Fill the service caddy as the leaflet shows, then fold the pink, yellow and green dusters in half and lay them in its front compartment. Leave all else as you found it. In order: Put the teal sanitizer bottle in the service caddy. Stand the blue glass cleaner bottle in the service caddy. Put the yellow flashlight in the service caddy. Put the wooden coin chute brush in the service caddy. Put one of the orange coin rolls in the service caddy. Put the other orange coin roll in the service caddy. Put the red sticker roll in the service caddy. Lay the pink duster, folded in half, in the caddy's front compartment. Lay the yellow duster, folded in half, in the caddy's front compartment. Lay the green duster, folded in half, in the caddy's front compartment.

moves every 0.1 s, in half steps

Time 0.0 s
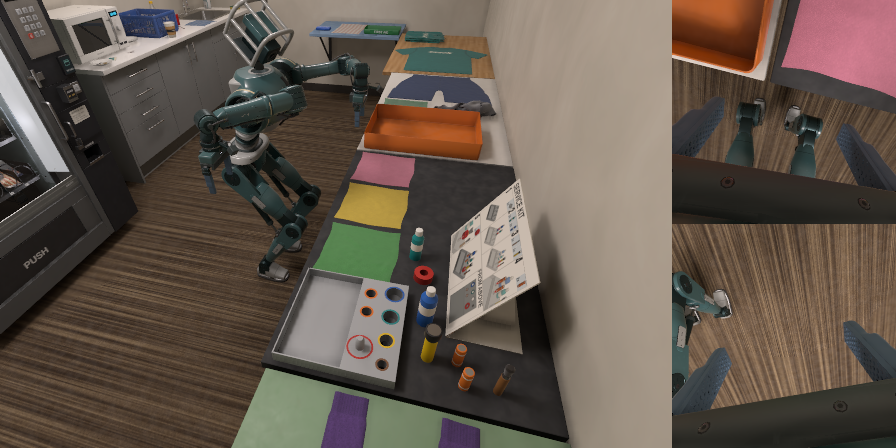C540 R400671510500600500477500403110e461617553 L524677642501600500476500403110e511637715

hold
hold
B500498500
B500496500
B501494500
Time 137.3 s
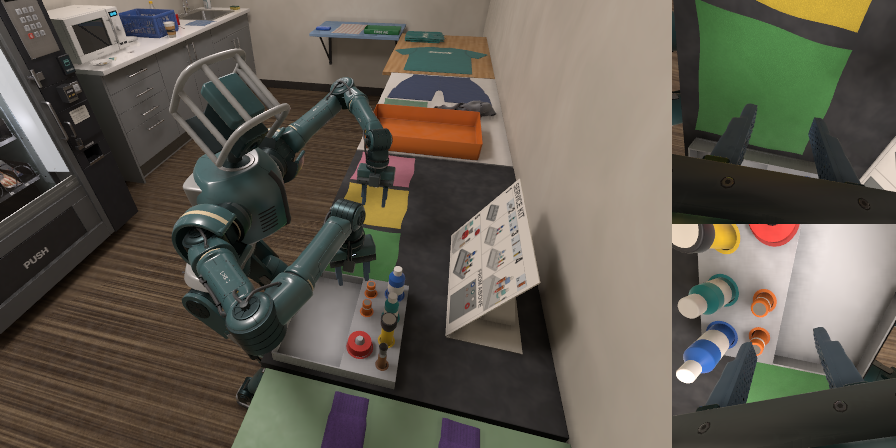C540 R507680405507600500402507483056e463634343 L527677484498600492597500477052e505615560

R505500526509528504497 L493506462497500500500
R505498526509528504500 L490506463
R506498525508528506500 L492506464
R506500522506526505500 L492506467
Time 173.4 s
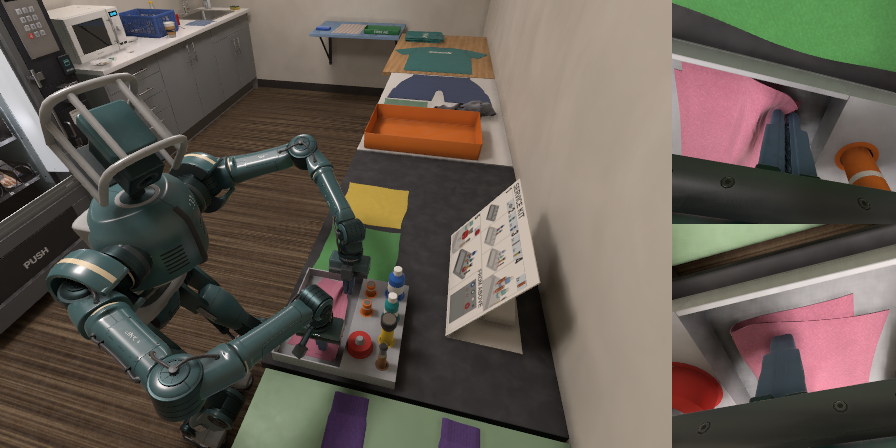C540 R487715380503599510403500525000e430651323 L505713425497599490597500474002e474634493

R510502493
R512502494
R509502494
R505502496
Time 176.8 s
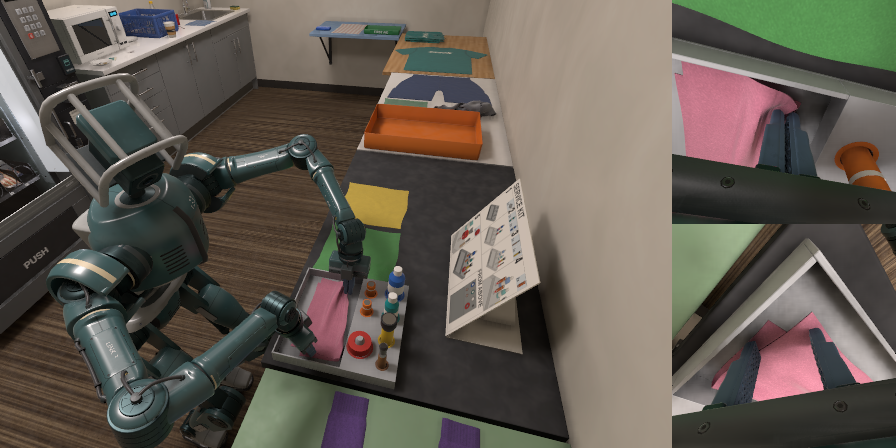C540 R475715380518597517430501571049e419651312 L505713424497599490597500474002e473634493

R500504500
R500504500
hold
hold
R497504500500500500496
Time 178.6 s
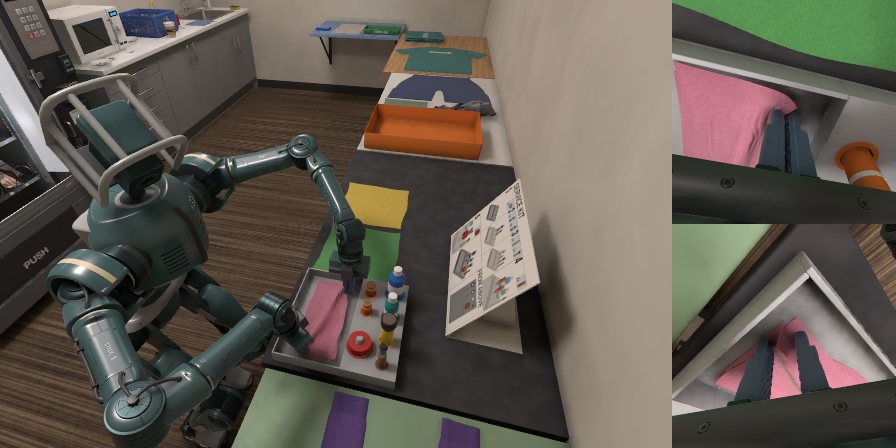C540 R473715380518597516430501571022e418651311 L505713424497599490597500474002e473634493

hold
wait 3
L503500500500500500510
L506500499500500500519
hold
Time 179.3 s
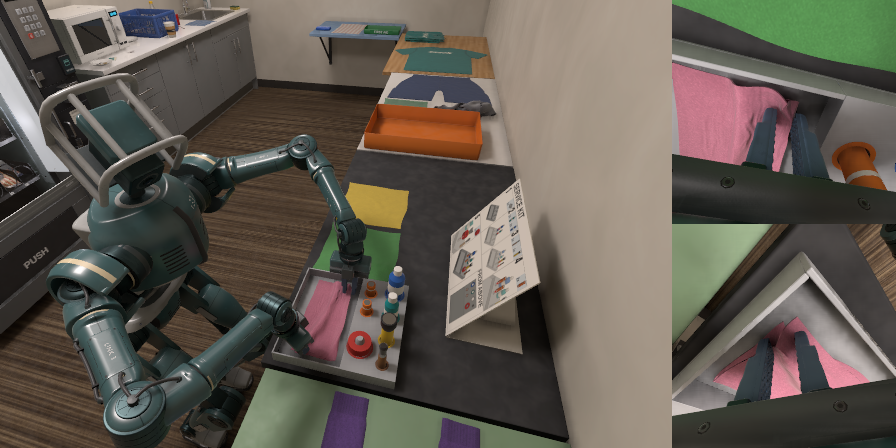C540 R473715380518597516430501571022e418651311 L506713424497599490597500474016e474635493

L504500498
hold
L503496500
R498498499 L503488500
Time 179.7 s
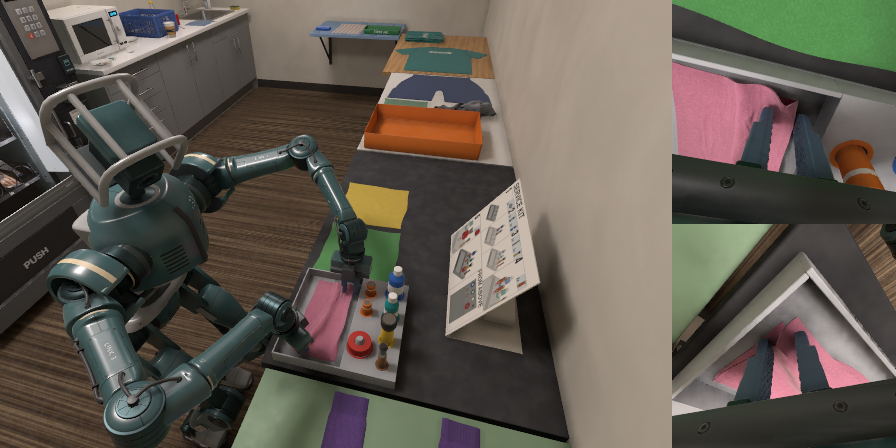C540 R473715380518597516430501571022e418651311 L506713424497599490597500474021e474635493

R498490499 L506480499
R500480500 L503474500
R500472500 L500472500
R500472500 L498476499
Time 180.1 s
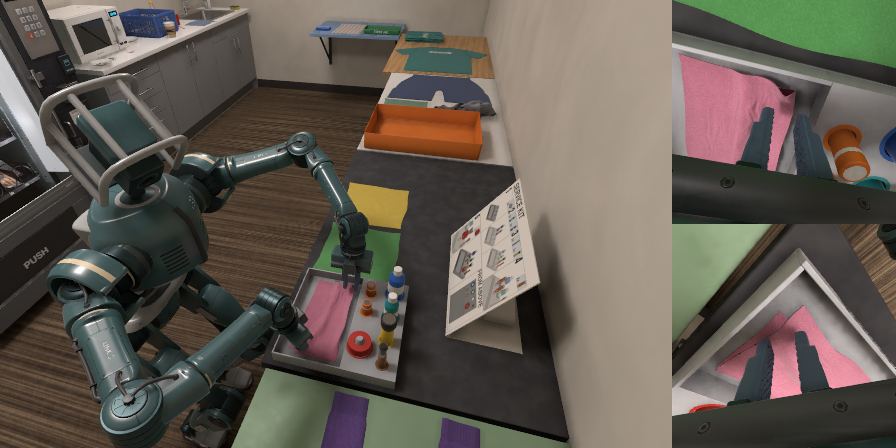C540 R473711380518597516430501571022e418650311 L507707424497599490597500474021e473632493

R501472498500498500505 L497480500500500500503
R507468498499492502500 L496478502
R511466498498484503507 L494474501500500500504
R516468499496478502500 L492474501
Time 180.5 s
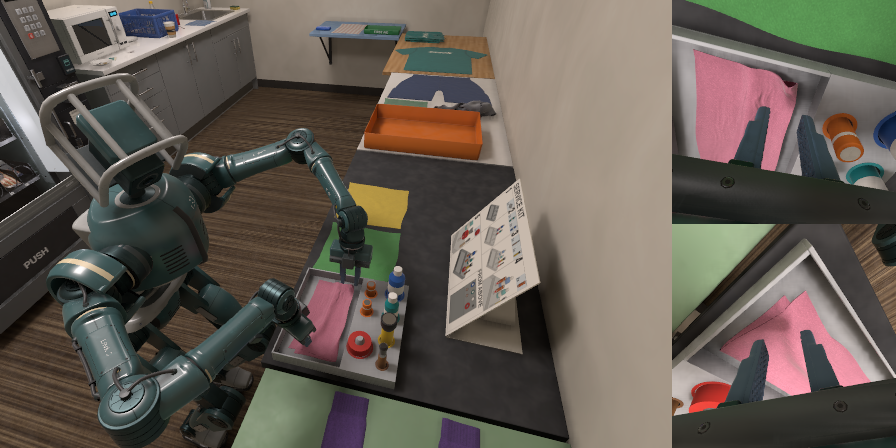C540 R475704380515598516424501565033e419647312 L506702424497599490597500474028e472630494

R520472497495476504505 L488474503500500500507
R518476496495474504500 L483476502
R518476496493472502505 L482478501500500500506
R520474497493472502500 L480478503
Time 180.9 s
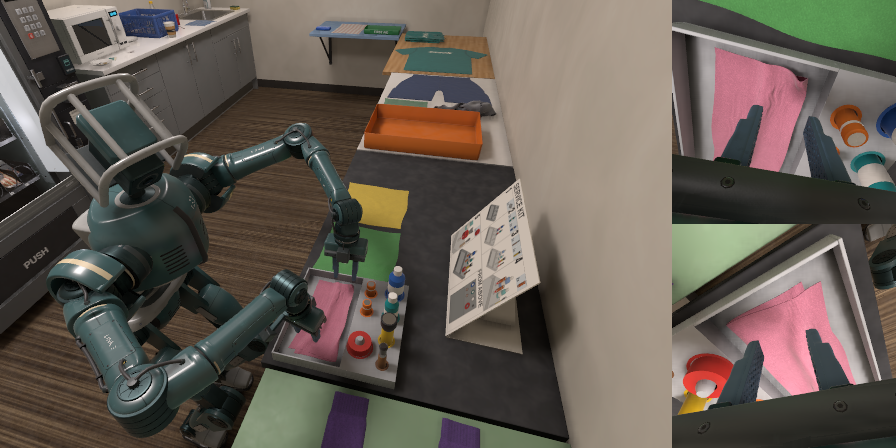C540 R479698379509599514412501548043e422644315 L502697425498599490597500474041e471627497

R520474497495474504505 L482478504500500500506
R518476496495474504500 L482478504
R518476496493474502503 L480480503502500501503
R515480496494480501500 L485484504
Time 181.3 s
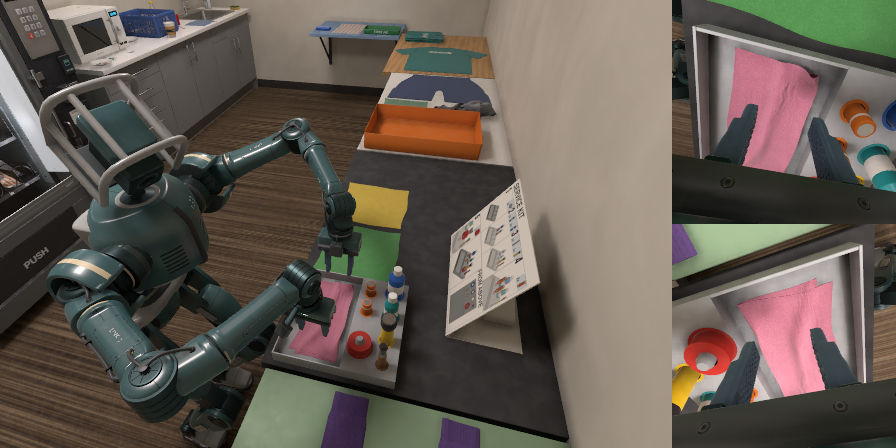C540 R483692378504599511405501530051e426641319 L498692426497599490597500474050e469624499

R512486497496486502500 L490488503
R506494499499492502500
hold
hold
hold
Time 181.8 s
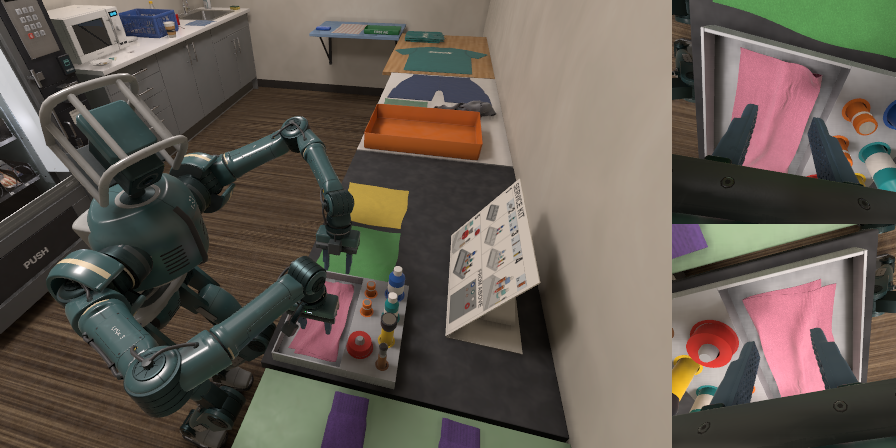C540 R484691378503599510403500525051e427641321 L497691426497599490597500474050e469623500

B500501500
B500503500
B500506500
B500509500
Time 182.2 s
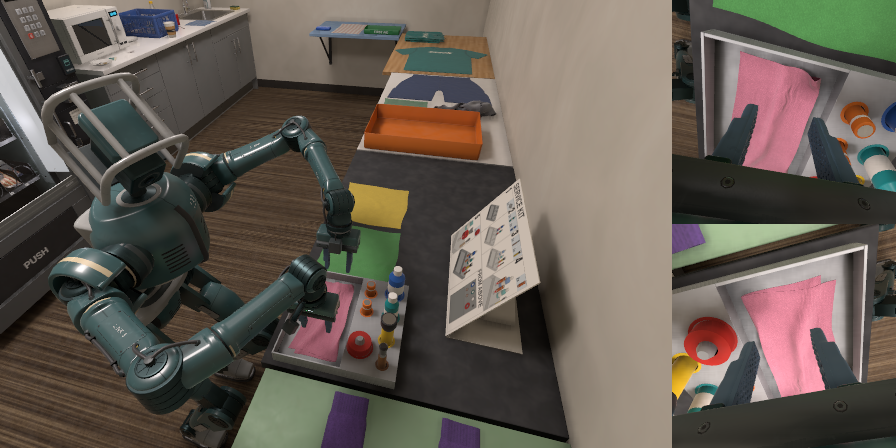C540 R484691379503599510403500526051e427641322 L497691428497599490597500474050e469623501

B500511500
B500513500
B500515500
B500518501
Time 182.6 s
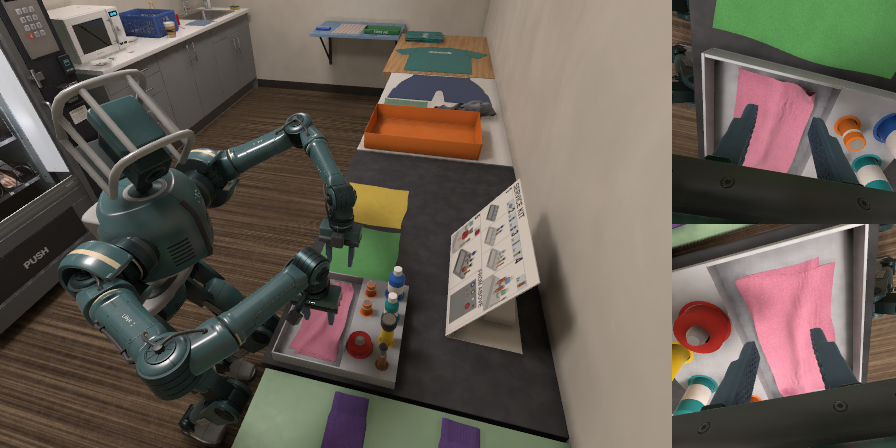C540 R486691385503599510403500526051e429641327 L499691434497599490597500474050e471623506

B499520501
B499522500
B500523500
B500525500
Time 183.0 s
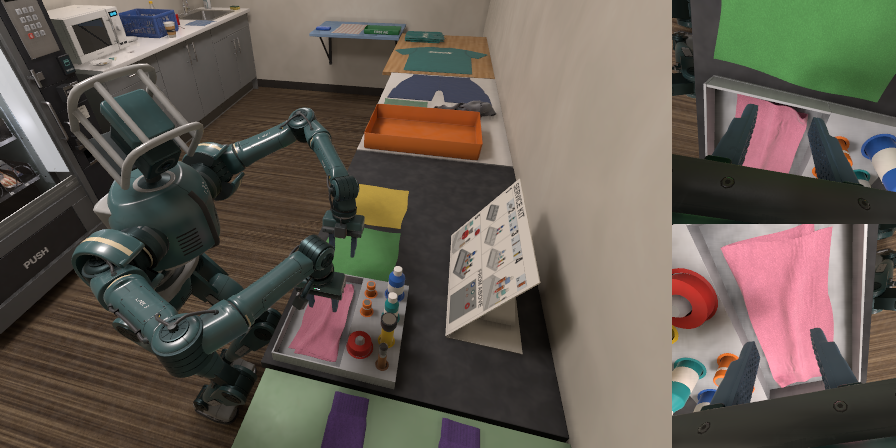C540 R488691395503599510403500525051e431641337 L501691444497599490597500475050e473623516

L500500500 B500527501
B500530501
B499531500
B499532500
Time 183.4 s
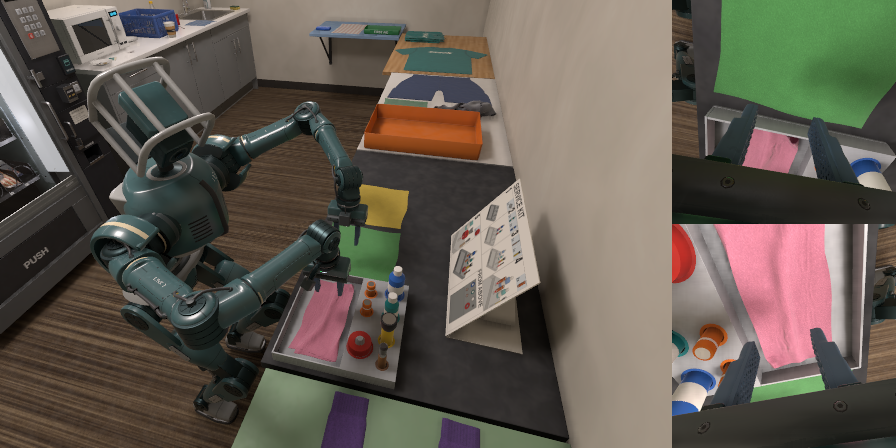C540 R492691408503599510403500525051e435641349 L504691457497599490597500475050e476623528

B500533501
B500535501
B500536500
B499537500
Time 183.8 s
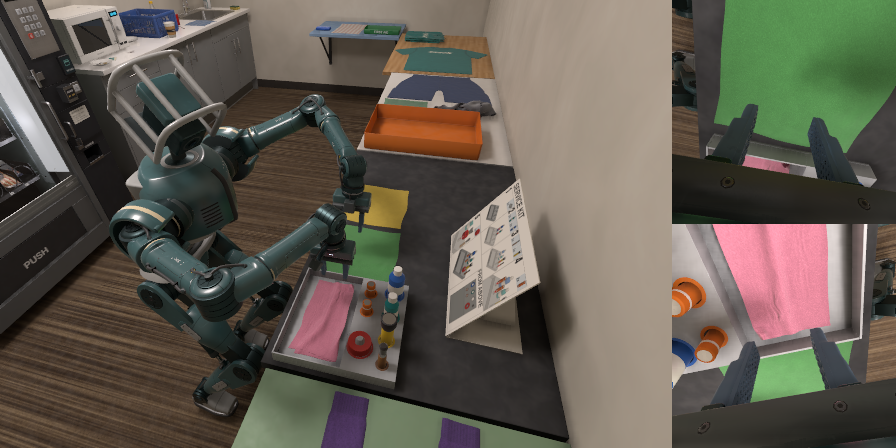C540 R496691423503599510403500525051e438641364 L508691472497599490597500475050e480623543

B499538501
B499538501
B500539500
B500539500
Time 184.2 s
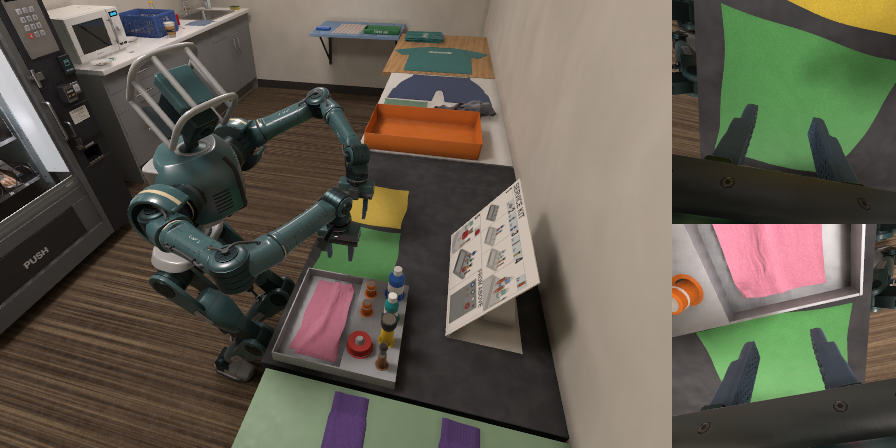C540 R499691438503599510403500525051e443641381 L512691487497599490597500475050e483623560

B500540501
B499540501
B499540501
B499539501
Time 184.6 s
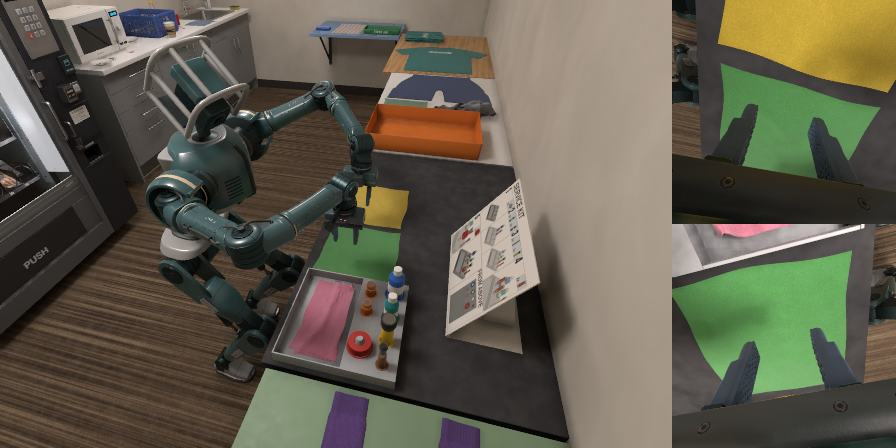C540 R504691458503599510403500525051e447641398 L517691506497599490597500475050e487623577

B500539500
B500538500
B500538501
B499537501
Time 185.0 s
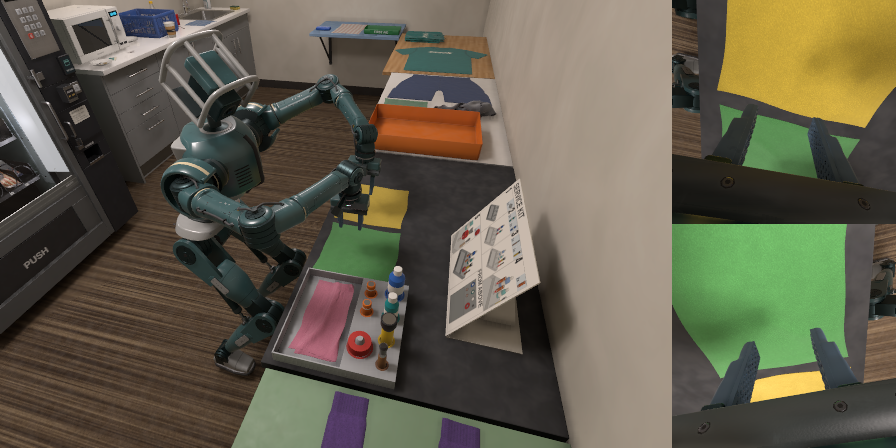C540 R508691474503599510403500525051e452641415 L521691523497599490597500475050e492623594

B499536500
B500535500
B500534501
B500532501
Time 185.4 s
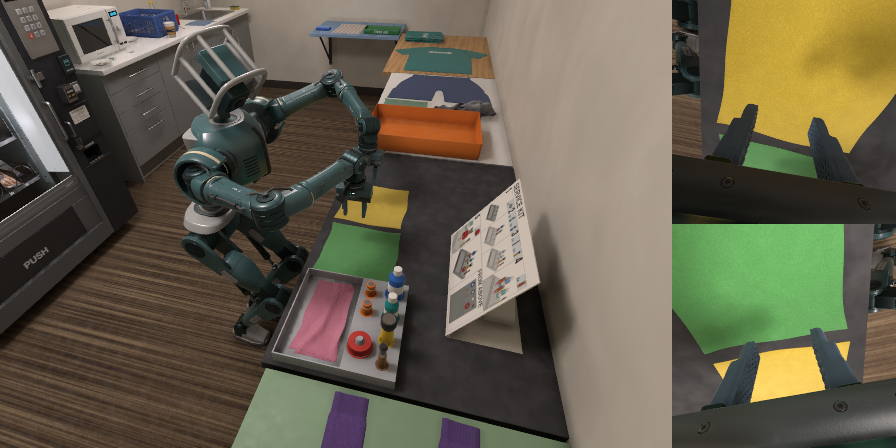C540 R512691489503599510403500524051e455641430 L524691538497599490597500476050e495623609

B499531500
B499529500
B500528501
B500526501
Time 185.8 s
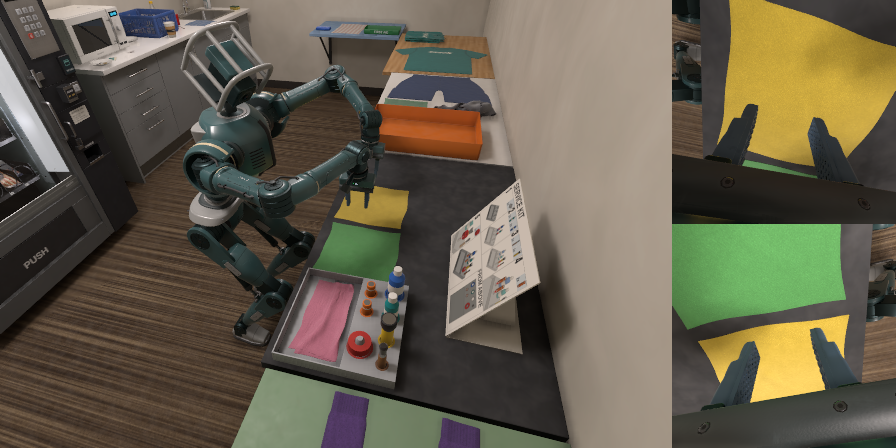C540 R515691502503599510403500524051e459641443 L527691551497599490597500476050e498623622

B500524500
B500522500
B500520500
B499518500
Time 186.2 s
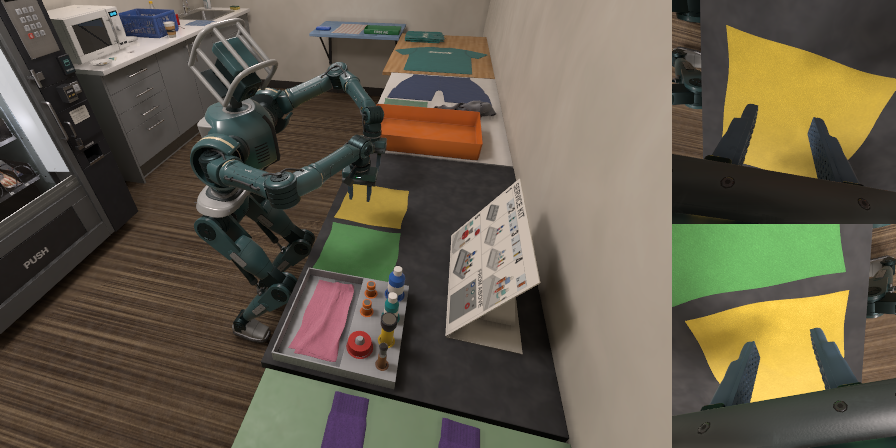C540 R517691511503599510403500524051e461641452 L530691560497599490597500476050e500623632

B499516500
B500514500
B500511501
B500508501
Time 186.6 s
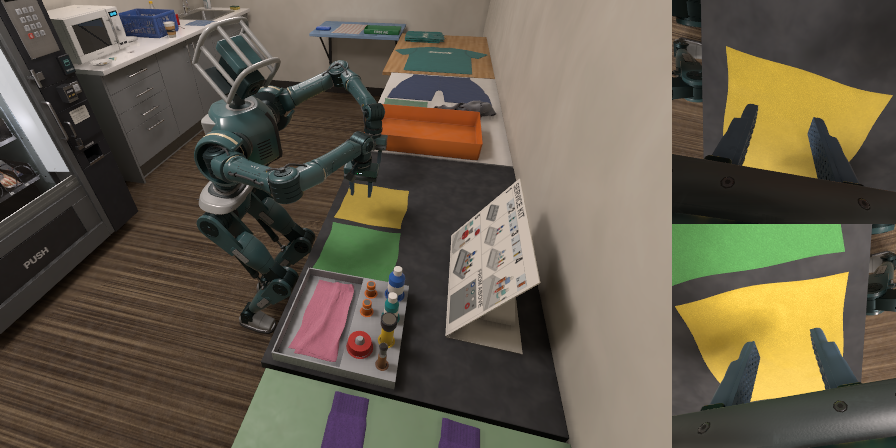C540 R519691517502599510403500524051e462641458 L531691565497599490597500476050e502623638

B500506500
B500504500
hold
hold
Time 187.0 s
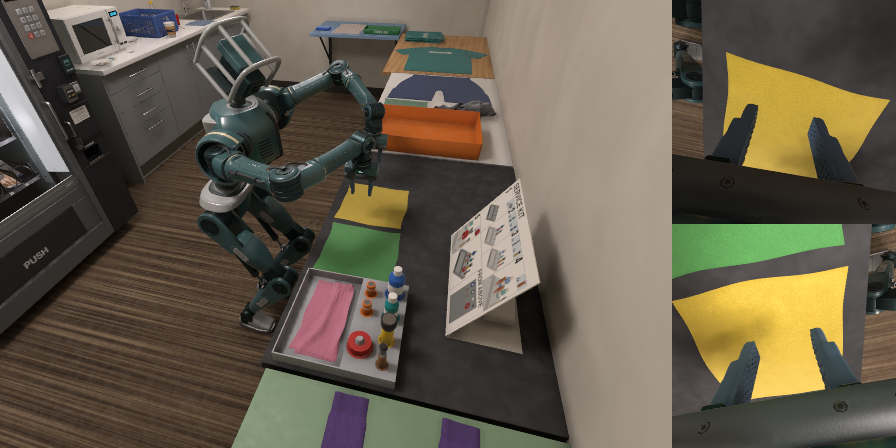C540 R519691518503599510403500524051e463641460 L531691567497599490597500476050e502623640

hold
R502506497 L504506498e505498496
R506512495500502500500 L509514494500502500500e507500490
R510520490 L513520490
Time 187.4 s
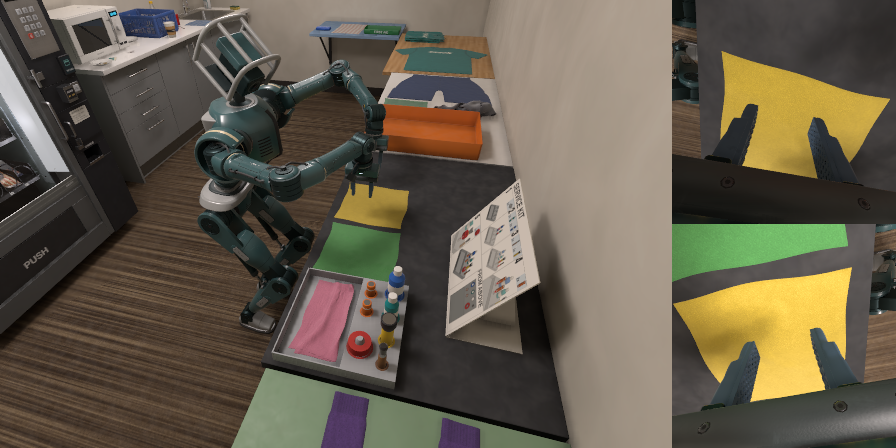C540 R519692518503599510403500525051e463640460 L532692566497599490597500475050e503623639

R512528487500502500500 L515526486500502500500
R516532485500504500500 L519530484500504500500
R518538483500504500500 L522536484500504500500
R518542486500504500500 L522542487
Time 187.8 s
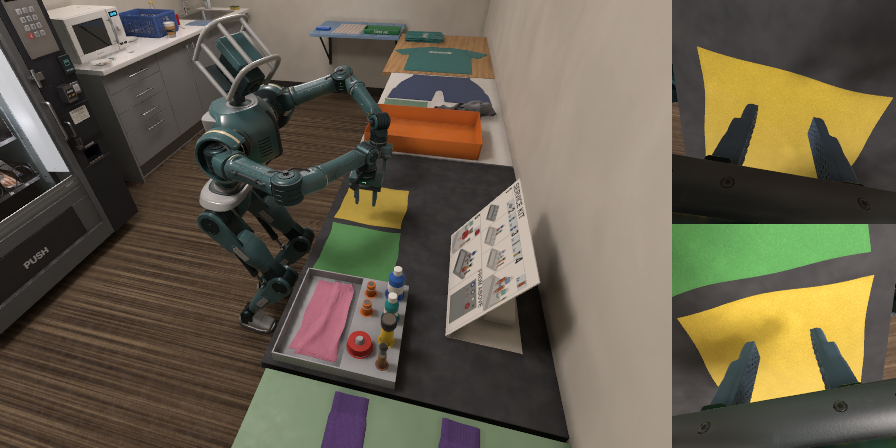C540 R523700514503599510404500527051e463644460 L537700562497599490596500473050e505627634

R516542489 L518544489498502499500
R509538494 L513538492
R507532498 L508532496
R504524498 L505524496
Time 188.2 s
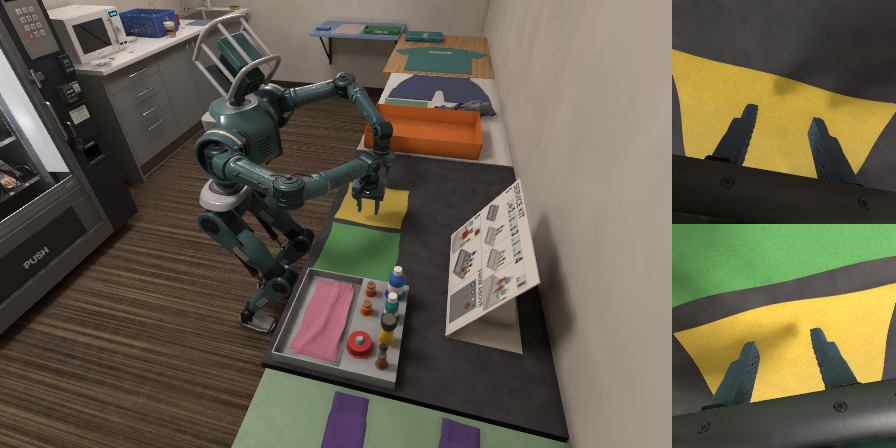C540 R525708513503599510404500528051e464648461 L539708561497599490596500472050e507632631

R503516500 L503518500
hold
hold
R500500500
hold
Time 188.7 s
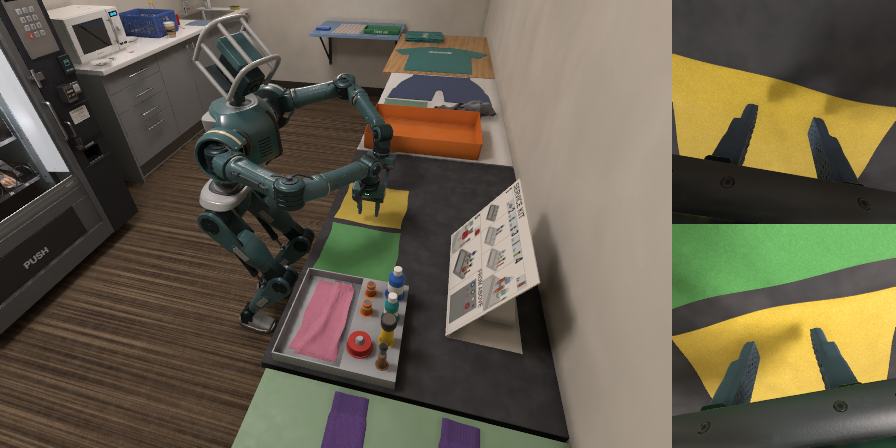C540 R525710513503599510404500528051e464649461 L539710561497599490596500472050e507634631

R500502500500500500496 L500502500500500500496
R497510500498500499500 L500508500
R497518500 L500514500
R497520500 L500518500
